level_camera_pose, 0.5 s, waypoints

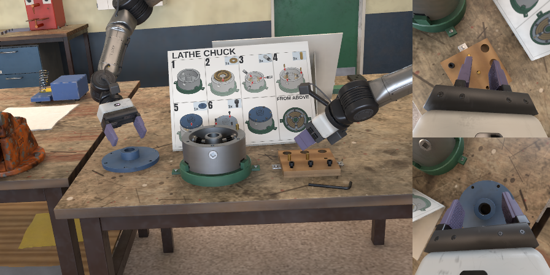R -245 422 1211, 43 67 -61, -82 0 -58, 76. L 222 426 1103, -57 67 48, 65 0 76, 36. Base. Camera 499, -2 34 94, 100 7 0
R439606553543567439418500442076 L556607526443567548565500576036 B500500500

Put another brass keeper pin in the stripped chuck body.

R439606553543567440418500442076 L555614526444567549566500575000
